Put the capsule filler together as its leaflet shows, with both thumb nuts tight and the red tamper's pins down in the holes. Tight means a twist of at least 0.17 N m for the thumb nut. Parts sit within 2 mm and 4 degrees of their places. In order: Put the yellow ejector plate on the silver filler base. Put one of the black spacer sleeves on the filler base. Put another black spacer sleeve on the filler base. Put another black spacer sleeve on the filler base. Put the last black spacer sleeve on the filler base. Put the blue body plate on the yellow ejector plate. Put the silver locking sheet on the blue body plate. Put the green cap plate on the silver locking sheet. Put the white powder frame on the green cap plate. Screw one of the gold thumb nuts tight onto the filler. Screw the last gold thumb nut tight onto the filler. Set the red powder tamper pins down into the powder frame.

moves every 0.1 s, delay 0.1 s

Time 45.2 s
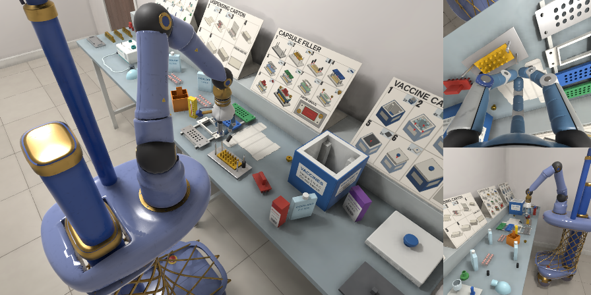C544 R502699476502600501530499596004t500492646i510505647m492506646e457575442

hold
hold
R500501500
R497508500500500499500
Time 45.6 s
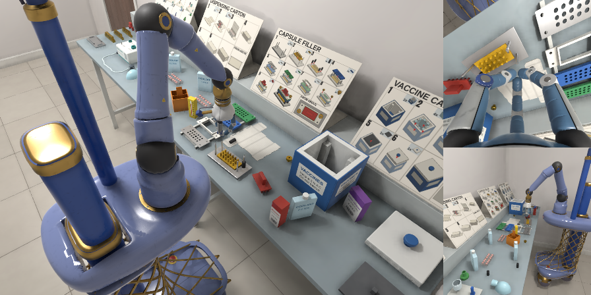C544 R502699476502600501530499596005t500490647i509505647m491505646e457575442

R495514499499500498500
R496512500
R498507500
R500504499
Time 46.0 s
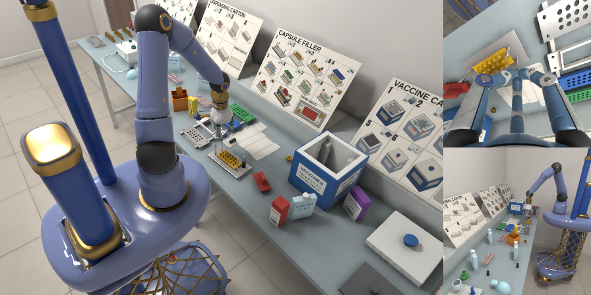C544 R500704476504600500530499596005t500490647i509505647m491505646e457577445

R500503500
R500503500
R500503500
R500502500
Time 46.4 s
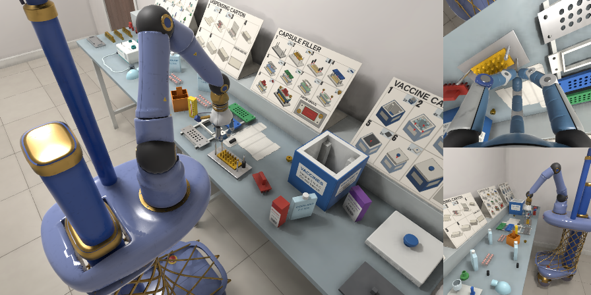C544 R500706476504600500530499596005t500490647i509505647m491505646e457578446

R500502500
hold
hold
hold
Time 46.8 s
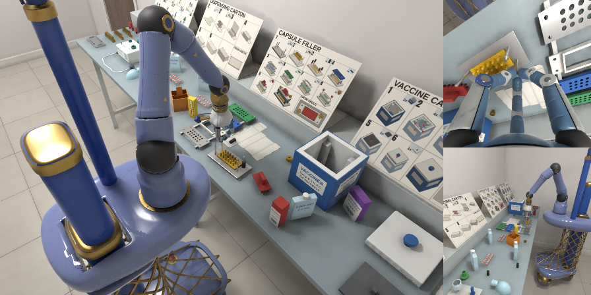C544 R500706476504600500530499596005t500490647i509505647m491505646e458578446

R500495500
R501489499
R503487500
R505489501
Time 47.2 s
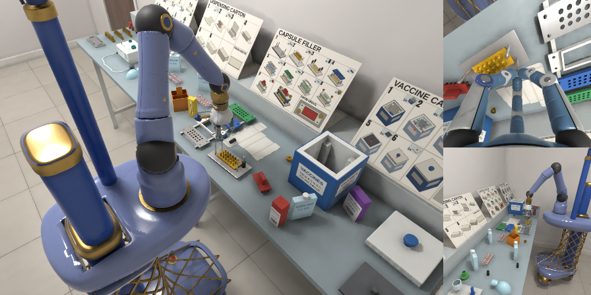C544 R501703476504600500530499596005t500490647i509505647m491505646e457576444

R505494501
R502499500
R500501500
hold
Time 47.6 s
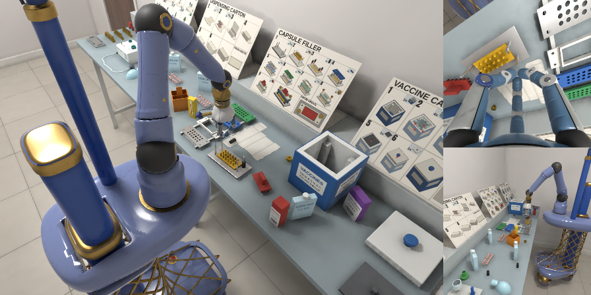C544 R502701476504600500530499596005t500490647i509505647m491505646e457576443

hold
R498503500498500505500
R495506499495500511500
R495507498494501513500
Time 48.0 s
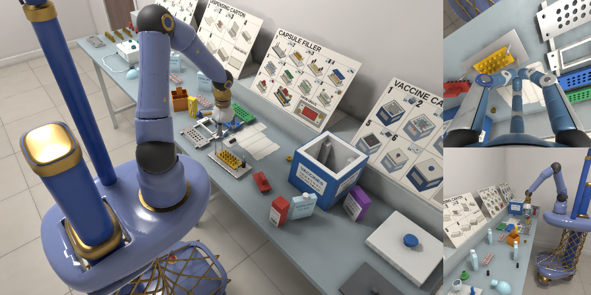C544 R501703476496600496529505595005t500490647i509505647m491505646e460578446

R494507498494501513500
R496506499496500508500
R499506500
R500504500
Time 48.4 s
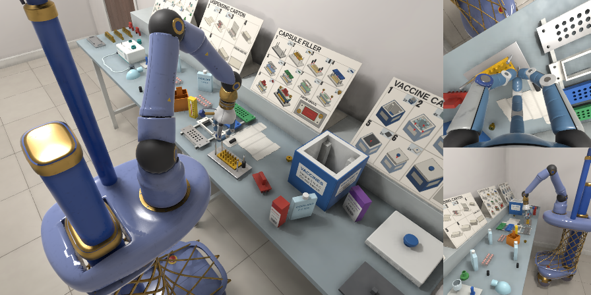C544 R498706475484598490529514595005t500490647i509505647m491505646e464582451

R501503500
R501502500
R500503500
R499503500m499500501
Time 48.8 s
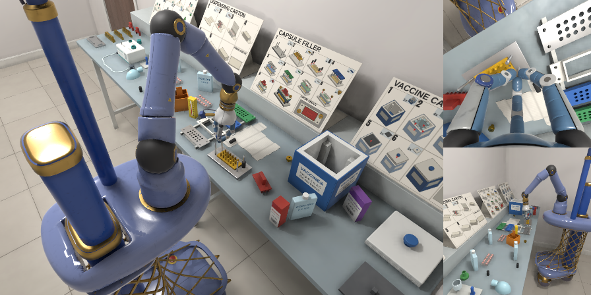C544 R499707475484598490529514595003t500490647i509505647m493504645e464583451

R499503500
R500503499
R500502499m496502503
Rm495503504
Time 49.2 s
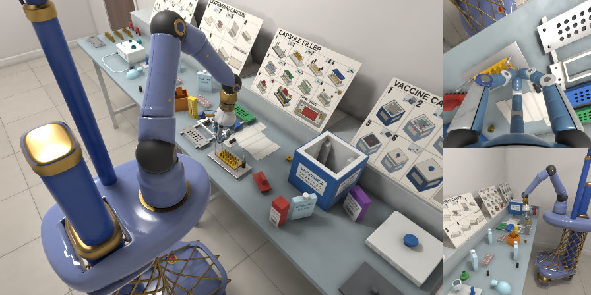C544 R499707475484598491529514595002t500490647i509505647m495503645e465583451

Rm494503504
hold
R500497499m493504504
R500492499m492504505e496497497
R503489500e496497497
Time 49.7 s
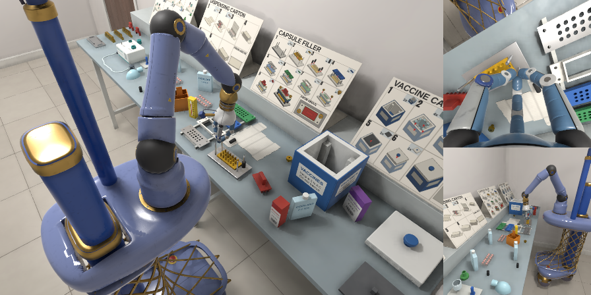C544 R499705475484598490529514595006t500490647i509505647m490506648e464582450

R506489501m499500500
R505493501m503498498
hold
R500501500m503499498
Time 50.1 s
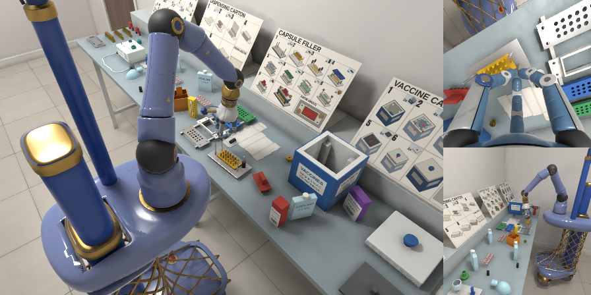C544 R500703475484598490529514595006t500489647i509505647m490506648e464581450

hold
R500501500
hold
hold
hold
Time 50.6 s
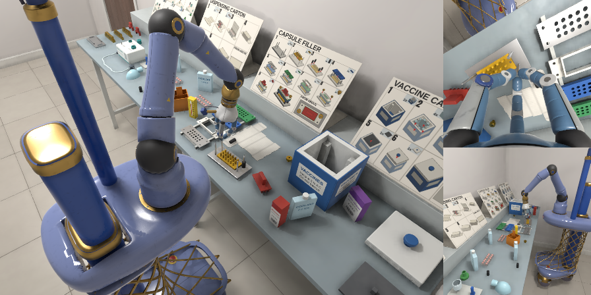C544 R500703475484598490529514595005t500489647i509505647m492505646e464581450

Rt500520488i506503500m494503500
Rt500521486
Rt500521485i506503500m494503500
Rt500518482i506503499m494503499
Rt500516481i506504499m494504500
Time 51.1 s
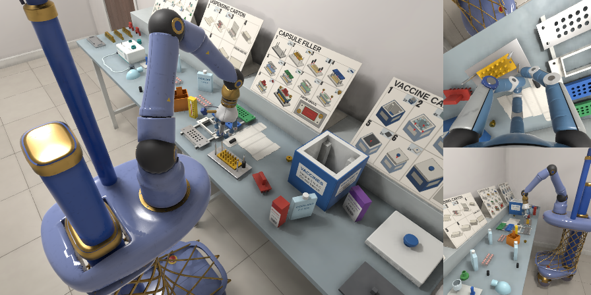C544 R500703475484598490529514595014t500512632i515508647m486508646e464581450

Rt500514480i507504500m493504501
Rt500507483i506504501m494504501
Rt500502495m496502500
Rt500499498
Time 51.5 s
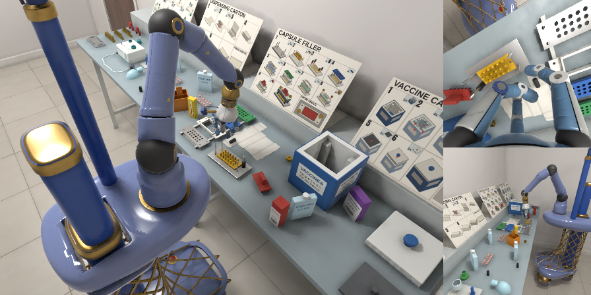C544 R500703475484598490529514595036t500528608i522512647m479513647e464581450

Rt500499498
Rt500499498
Rt500500497
R500498500500499500500t500501493
R500491500499495500500t500501494
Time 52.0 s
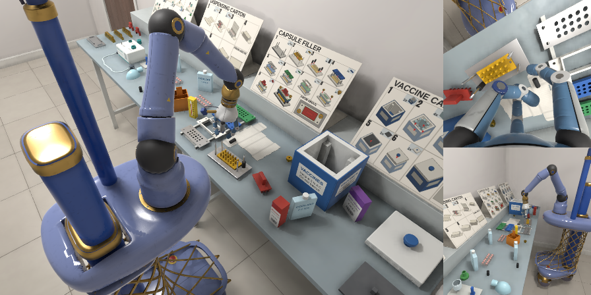C544 R500703475484598490529514595037t500527605i523513647m477513646e464581450

R501484501499491500500
R502485504498487500500
R504489507497484499500
R505493509497482499500t500500501
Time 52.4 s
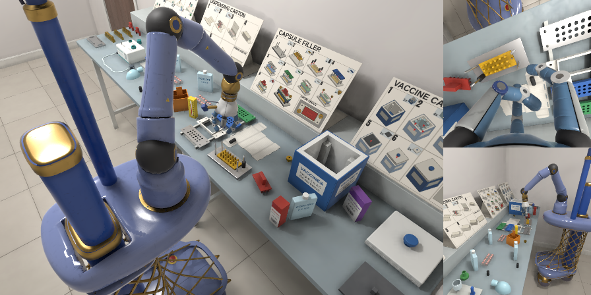C544 R501697477487598485510517598038t500528601i523513647m477513646e462580448

R505496508497482498500
R505497507497482498500t500500502
R504498508497482498500
R505498508498482497500e493505506
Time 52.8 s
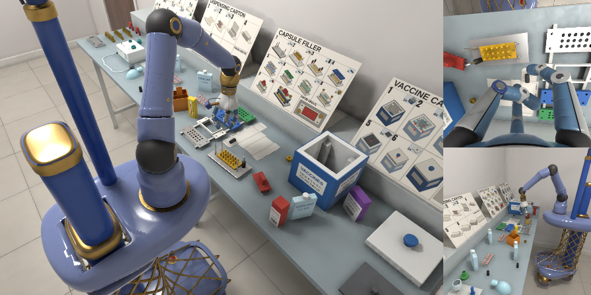C544 R504695481494597478483521596038t500528602i523513647m477513646e462582450

R504499507498482496500
R503499507498483496500
R504499507498483496500
R504499507498482496500
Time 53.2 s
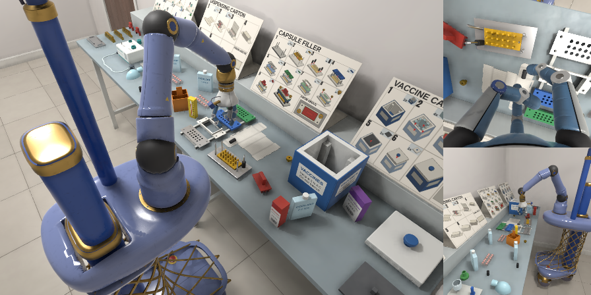C544 R506695484505597475459525588038t500528603i523513647m477513646e459583452

R504500507498482496500
R504500506498483495500
R503501506498483495500
R503501506498483495500
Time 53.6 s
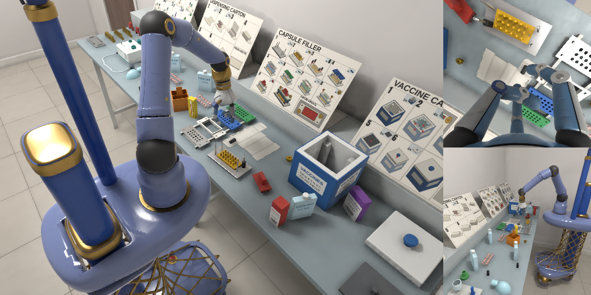C544 R508695487518595475439531573038t500528603i523513647m477513646e456583453

R503501506498483495500
R503502506498482495500
R503503505498482495500
R503503505498483495500e490501501
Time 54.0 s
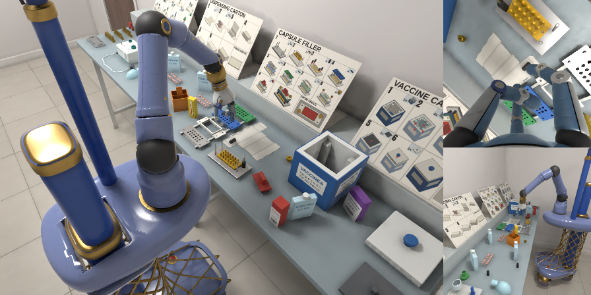C544 R510696489531593479424537553038t500528603i523513647m477513646e453584453

R503503505498483495500e489501501
R502504505499482495500e491500500
R502505504499482496500e492500499
R502505504499483496500
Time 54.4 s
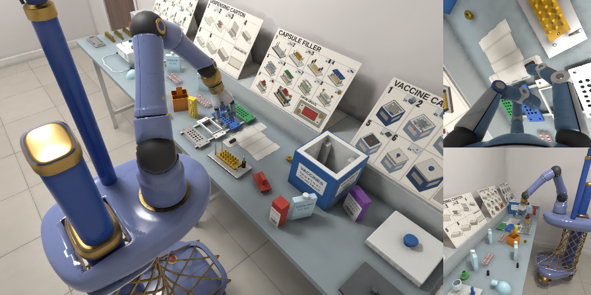C544 R511698492542590487415544530038t500528603i523513647m477513646e449584453

R502506503499483495500
R502506503499482495500
R502506502499482496500
R502507502500483496500
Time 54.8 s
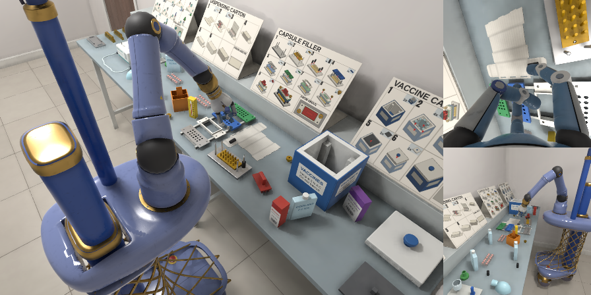C544 R512701493549587497413549506038t500528603i523513647m477513646e446584453

R502508502500482496500
R501508502500482496500
R501508501500482496500
R501509500500482497500
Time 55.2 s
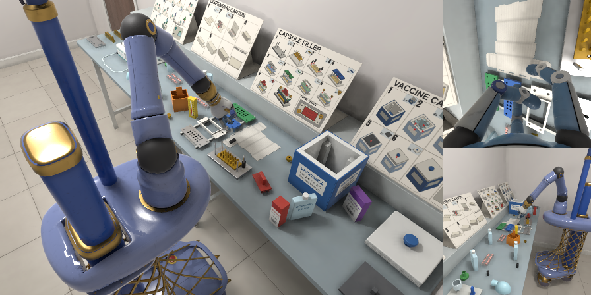C544 R513704494553584511418554482038t500528603i523513647m477513646e442586454

R501510500500482497500
R501510501501482497500
R501510501501482497500
R501512500501482497500
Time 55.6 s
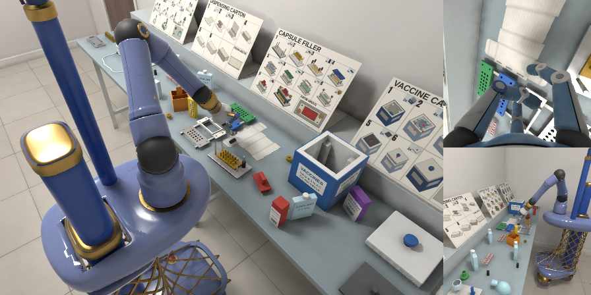C544 R514709495551582526428557461038t500528603i523513647m477513646e435592458

R500513499502483498500e487524514
R500515499502487499500
R501516499502490499500
R500512500
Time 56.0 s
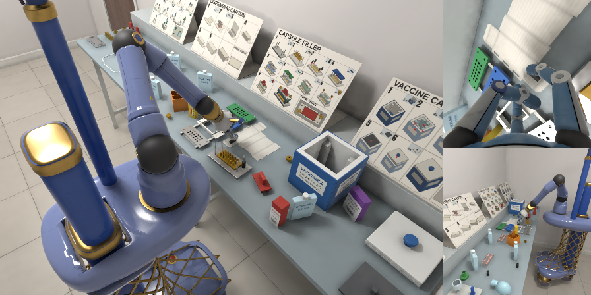C544 R514715495546580538439560448038t500528603i523513647m477513646e431603464

R500505500
R500501500500500500500
hold
hold
hold
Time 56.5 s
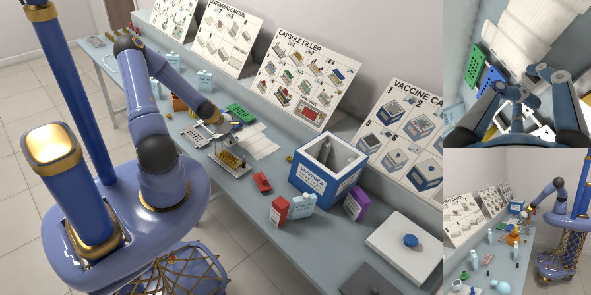C544 R514716495546580539439560448038t500528603i523513647m477513646e430605465

R496503493
R492507487
R493511490
R497514497
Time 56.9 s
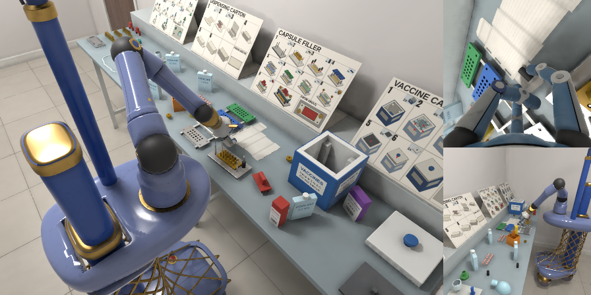C544 R511719491546580539440560448038t500528603i523513647m477513646e427608466

R500512500
R500508500
hold
Ri500503500m500502501
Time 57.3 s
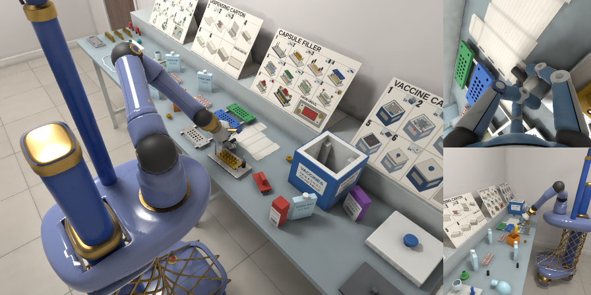C544 R511722491546580539439560448037t500528603i523511646m477511646e427612467

Ri500505501m500504502
Ri500507501m499506502
Ri489500501m510499502
Ri488500501m511499501
Ri489501501m512499501
Rm512499500
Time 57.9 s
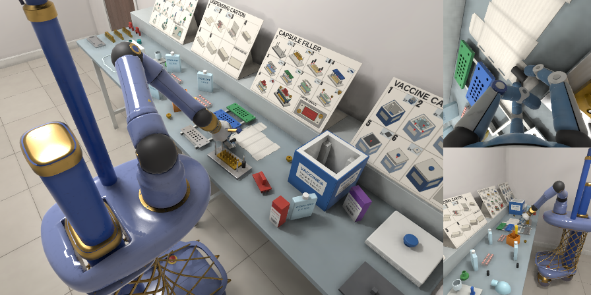C544 R511722491546580539439560448026t500528603i515510647m485509648e427612467

Rm513497498
Rm512497496
Ri496503500m509498494
Rm502502497
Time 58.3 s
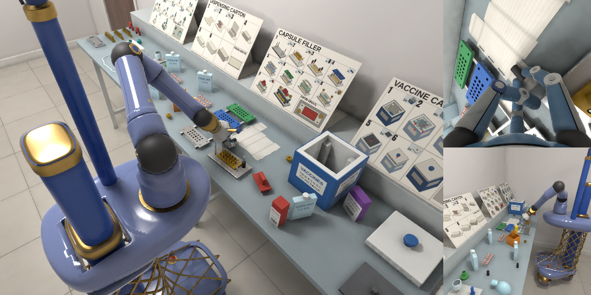C544 R511722491546580539439560448023t500528603i515509648m489507649e427612467

Rm497505498
Rm495507498
Rm496505498
Rm499502498
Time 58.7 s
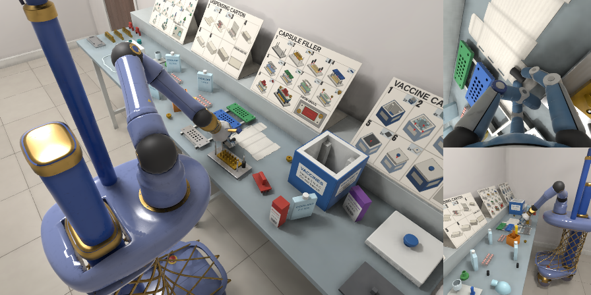C544 R511722491546580539439560448026t500528603i513509648m484511646e427612467

Rm503498499
Rm507494500
R500497501m508492501
R500494501m508492501
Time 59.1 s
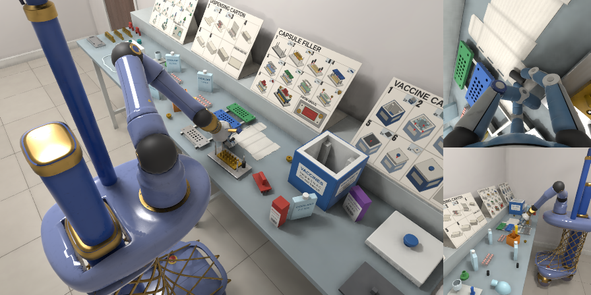C544 R511722491546580539439560448025t500528603i512509648m484509646e427612467

R501494500i497502500m509493500
R500496500i494500499m509497498
R500498500i492499499m508502497
Ri490499499m502510498
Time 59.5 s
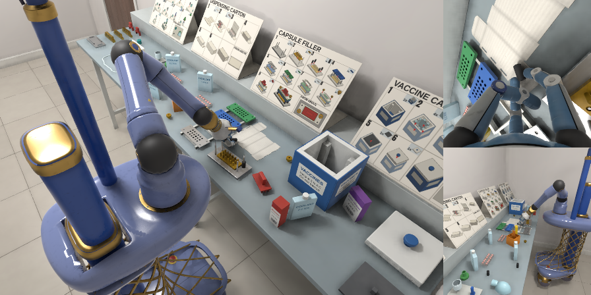C544 R511720492546580539439560448023t500528603i514515650m489501648e427610466

Rm497517499
Rm498518499
R500499500500501501500
R500495500497504504500
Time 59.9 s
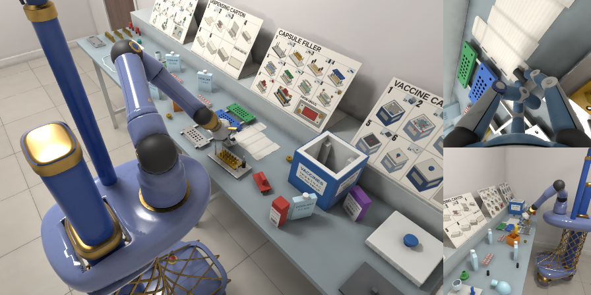C544 R511720491546580539439560448030t500528603i510516651m485517647e428609466

R501492500494507508500
R503492500492509511500m503499499
R505493500491509512500i496500499m502497500
R506493501492509511500
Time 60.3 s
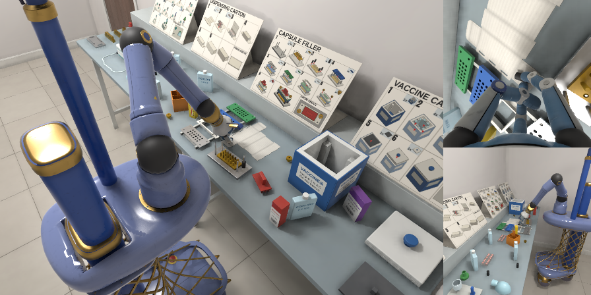C544 R511718491538589526426546450028t500528603i504513649m487521646e449591460

R507493502493509510500
R507493502493509511500m500499500
R507494501494509513500i499500500
R505496501494510515500
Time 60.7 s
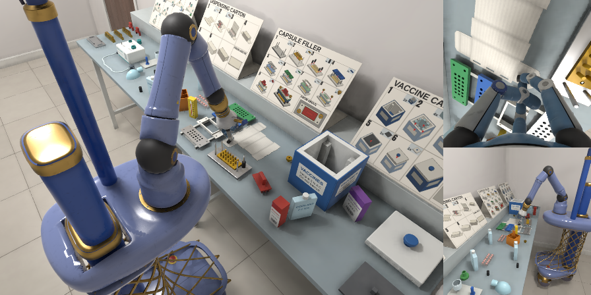C544 R513716492526596512414529457026t500528603i502513648m488518646e483584447

R504498501494510516500
R504500501495510517500
R504501501496510517500
R503501501496510516500
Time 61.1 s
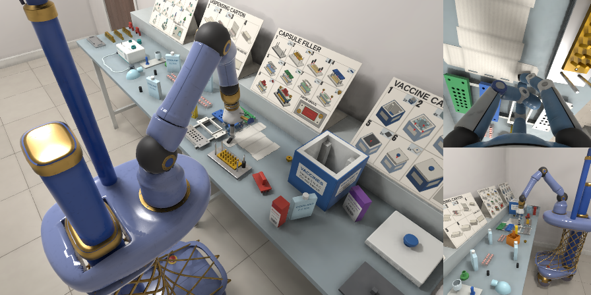C544 R514715492505600501405505470026t500528603i502513649m488518647e500589440

R503501501497510516500
R504501501497510516500
R505501500498510516500
R505502501499509515500
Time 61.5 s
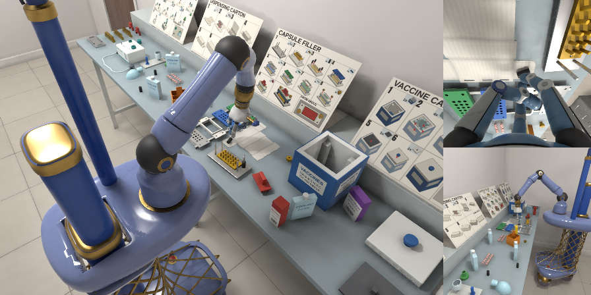C544 R515715493482598497403481485026t500528603i502513649m488518647e512597437

R504502500499509515500
R504502500500510516500
R504503500500510516500
R504504500501510515500
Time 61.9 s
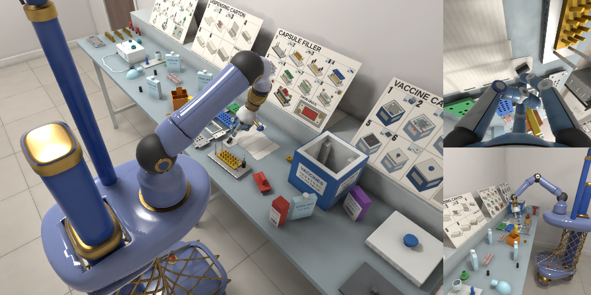C544 R516716493459591500409459500026t500528603i502513649m488518647e521607433

R504504500501510515500
R503504500502510516500
R502505499503510515500
R502506499503510515500
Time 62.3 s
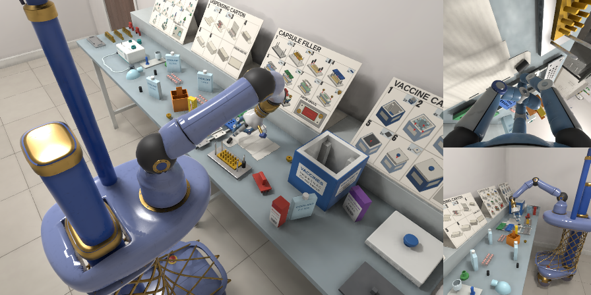C544 R517717494440580509421439512026t500528603i502513649m488518647e529617428

R502506499503510515500
R502508499504509514500
R501509498504508512500
R500507498503506508500
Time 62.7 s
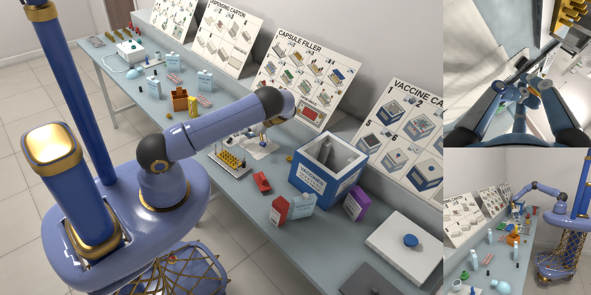C544 R517719494427565522438424519026t500528603i502513649m488518647e535628423

R500504500
hold
R500501500500500500500
hold
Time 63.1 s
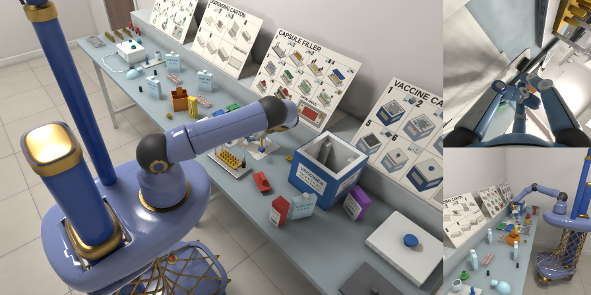C544 R517721494425560526443420520026t500528603i502513649m488518647e535630422

hold
hold
hold
hold
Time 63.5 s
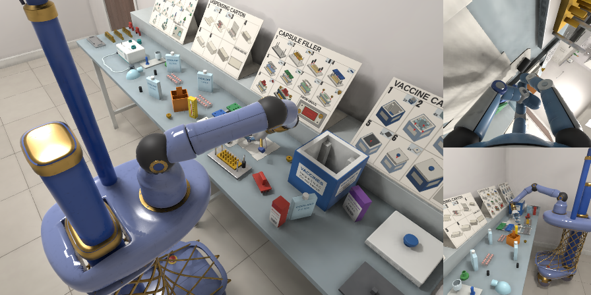C544 R517721494425560526443420520026t500528603i502513649m488518647e535630422

hold
R499499500
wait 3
R501502500
R501504500
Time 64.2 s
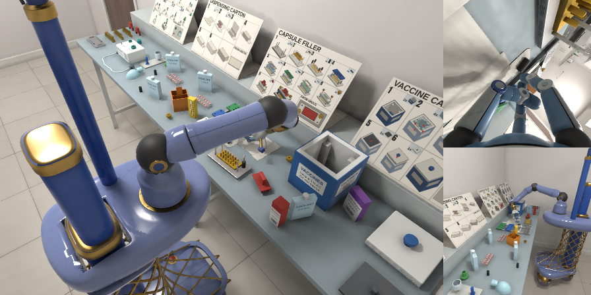C544 R517721494425560526443420520026t500528603i502513649m488518647e535631422

R500504500500500501500
R499504500
R500503500
R500502500
